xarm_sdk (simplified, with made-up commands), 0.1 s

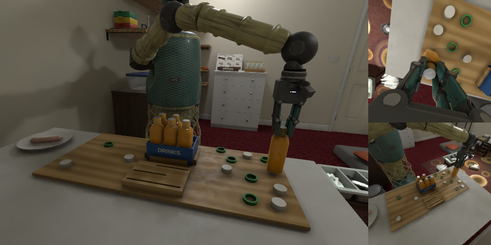R 842 326 178, 0 0 -100, -29 -96 0, 24. Camera 1374 -22 373, -95 7 -32, 7 100 3
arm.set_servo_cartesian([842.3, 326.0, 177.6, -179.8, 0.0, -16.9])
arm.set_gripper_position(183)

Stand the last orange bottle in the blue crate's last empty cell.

arm.set_servo_cartesian([828.7, 297.3, 215.3, -179.8, 0.0, -15.9])
arm.set_gripper_position(0)
